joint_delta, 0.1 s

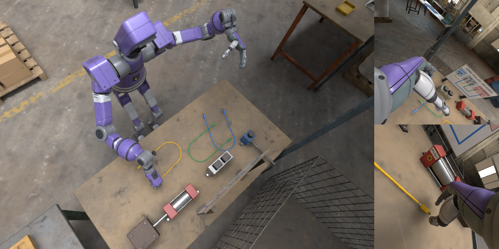R joints 56 33 -29 81 18 -68 7, 615 -312 45, 5 -34 -94, 99 13 0, 22, tips 15 21 124, 15 71 125, 6 44 74, -10 40 66. L joints 83 73 -8 103 89 -91 94, 466 351 514, 43 -78 -45, -73 -60 33, 96, tips 15 12 123, 21 -106 124, 4 -106 125, -13 -107 122. Torso joints 480. Base. Camera 834 -360 1404, -26 31 -92, 66 75 6

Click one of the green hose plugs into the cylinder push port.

R491485492486482518509496t500504500i500497500m500500500r501500500
